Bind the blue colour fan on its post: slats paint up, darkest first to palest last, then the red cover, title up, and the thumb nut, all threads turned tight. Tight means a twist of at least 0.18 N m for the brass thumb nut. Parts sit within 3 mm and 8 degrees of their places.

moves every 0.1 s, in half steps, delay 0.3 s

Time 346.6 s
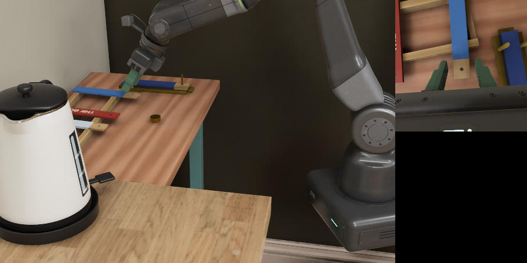C526 R457644615451586515530500595046e561550573

R502520499
hold
R502502499
hold
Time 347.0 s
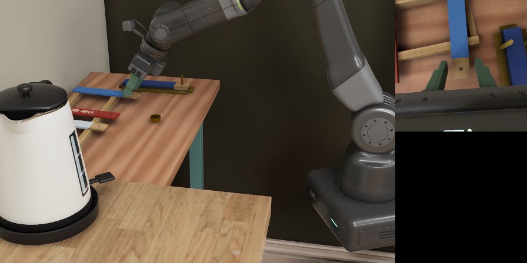C526 R457648615451586515530500595046e559551573

hold
R503498498500500500460
R503498498500500500460
R503498500500500500460
hold
R502498499500500500469
hold
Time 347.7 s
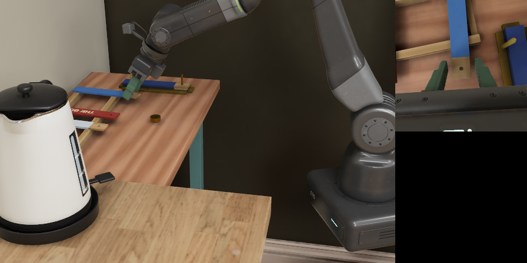C526 R457649615451586515530500595046e559551573

hold
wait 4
R508472501
R518448504501500502500
R541442516501498504500
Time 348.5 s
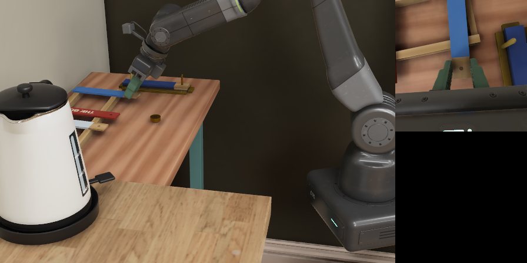C526 R457649615451586515530500595030e559551574

R562454530501496504500
R576472542502496506500
R583488549502494506500
R585494553502494506500
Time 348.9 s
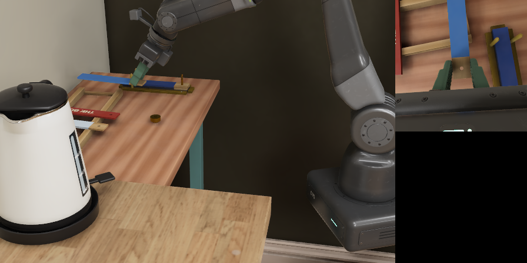C526 R463639618449585515529500596030e566548573

R581496551502494506500
R568498541502496506500
R551498529501498504500
R527500515501498502500
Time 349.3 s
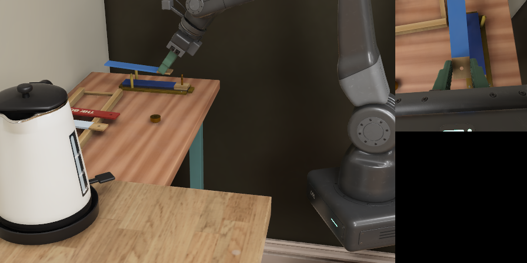C526 R481636629444582514525500597030e579543574

hold
hold
hold
hold
